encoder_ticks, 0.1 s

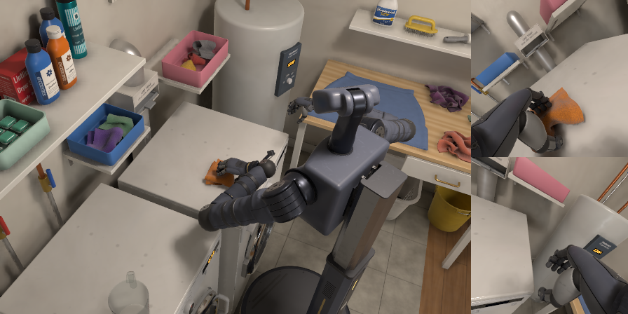R joints -22 63 18 129 41 -57 44, 459 -376 986, 22 11 -97, 97 -15 21, 42, tips 15 19 124, 21 75 125, 4 75 125, -13 76 122, -27 78 109. L joints 44 17 -86 109 -13 -104 96, 477 16 878, 35 7 -94, -90 -27 -35, 60, tips 15 -9 124, 21 -84 125, 4 -85 125, -12 -85 121, -27 -84 111. Torso joints 744. Base. Camera -346 933 2224, 46 -53 -71, -71 -70 6
1796,2761,2250,3518,2517,1397,2546,42,15,19,124,21,75,125,4,75,125,-13,76,122,-27,78,109,2544,2236,1069,3290,1902,864,3140,60,15,-9,124,21,-84,125,4,-85,125,-12,-85,121,-27,-84,111,744,0,0,2048

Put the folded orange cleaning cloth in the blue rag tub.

1798,2762,2248,3516,2517,1397,2546,42,15,18,124,21,75,125,4,76,125,-13,76,122,-27,78,109,2549,2239,1065,3279,1901,875,3146,49,15,-14,124,21,-78,125,4,-78,125,-12,-80,121,-28,-80,109,744,0,0,2048
